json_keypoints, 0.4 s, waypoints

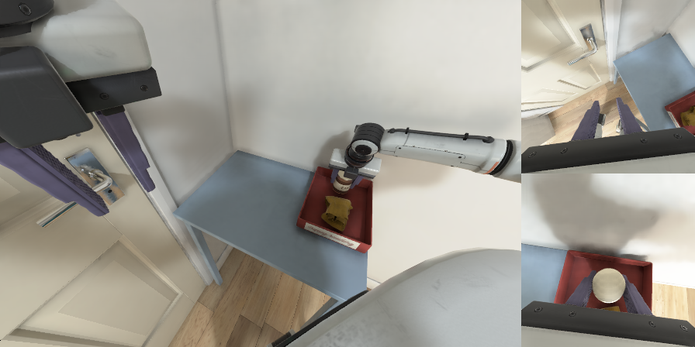R 434 -506 46, 25 -32 -91, -78 -63 1, 57. L 341 54 350, 29 10 -95, 34 -94 0, 40. Base. Head -25 42. Camera 146 -36 501, 67 -31 -67, -42 -91 0
{"right": {"points": [403.6, -467.8, 156.1, 463.3, -481.9, 46.1, 404.0, -530.2, 46.7]}, "left": {"points": [305.8, 41.8, 463.7, 351.1, 25.7, 349.6, 330.6, 82.4, 349.4]}, "base": [0.0, 0.0, 0.000], "head": [-0.437, 0.732]}

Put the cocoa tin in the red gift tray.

{"right": {"points": [403.7, -468.1, 142.7, 459.2, -485.6, 32.9, 408.7, -526.7, 33.2]}, "left": {"points": [305.8, 41.9, 463.7, 351.1, 25.9, 349.7, 330.6, 82.5, 349.5]}, "base": [-0.3, 0.0, 0.000]}
